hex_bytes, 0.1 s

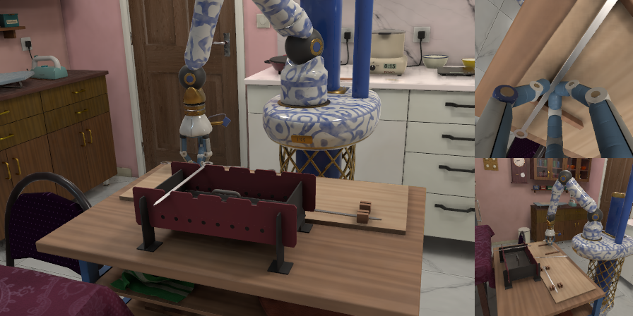R -129 446 1290, 0 100 0, -21 0 -98, 5, tips 0 -14 146, 7 5 145, -6 5 145. Base. Camera 482, -1 32 95, 100 4 0

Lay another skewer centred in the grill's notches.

80A81973A7F47F280EFFF800800800800800800800800800800800800
